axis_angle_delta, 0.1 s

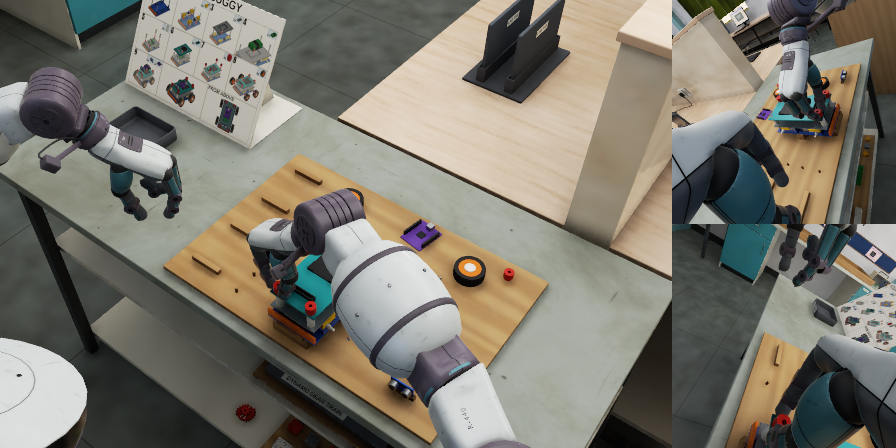R 702 46 888, -2 -1 -100, 18 98 -1, 6, tips 24 37 154, 25 70 156, 9 55 87. L 641 263 983, 0 -1 -100, -70 72 0, 13, tips 22 -34 153, 23 -81 155, 9 -55 93. Base. Camera 111 -545 1905, 54 42 -72, 61 -79 0

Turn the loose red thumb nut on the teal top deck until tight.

right position: 0.1 -0.1 0.0; rotation: -0.44 -0.77 -0.46 0.1; gripper: 0.7; thumb: 0.0 -0.2 -0.1; index: -0.1 0.3 0.0; middle: 0.0 0.0 0.0
left position: 0.0 0.0 0.0; gripper: 1.3; thumb: 0.0 0.0 0.0; index: 0.0 0.0 0.0; middle: 0.0 0.0 0.0
base: 0.0 0.0 0.0
